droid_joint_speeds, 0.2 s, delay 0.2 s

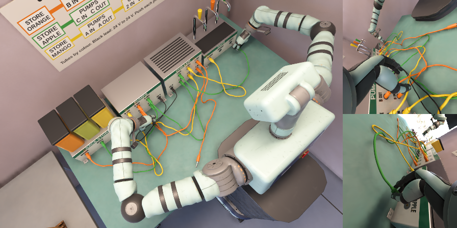R joints 58 81 -58 81 150 -74 -72, 516 -371 51, 17 1 -99, 3 100 1, 9, tips 13 26 104, 19 47 106, 3 48 104. L joints 48 85 -32 106 145 -83 -42, 452 295 147, 12 -1 -99, 2 100 -1, 39, tips 12 -13 104, 18 -65 105, 4 -65 105. Torso joints 210. Base. Camera 51 364 1104, 36 -18 -92, -64 -76 -10

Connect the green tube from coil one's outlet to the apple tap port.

[0.22, -0.07, -0.22, -0.17, 0.09, -0.02, -0.07, 1.00, 0.000, 0.000, 0.000, 0.000, 0.000, 0.000, 0.000, 0.000, 0.000, 0.01, 0.01, 0.01, 0.00, 0.01, 0.00, 0.01, 0.51, 0.000, 0.000, 0.000, 0.000, 0.000, 0.000, 0.000, 0.000, 0.000, -0.004, 0.000, 0.000, 0.00]
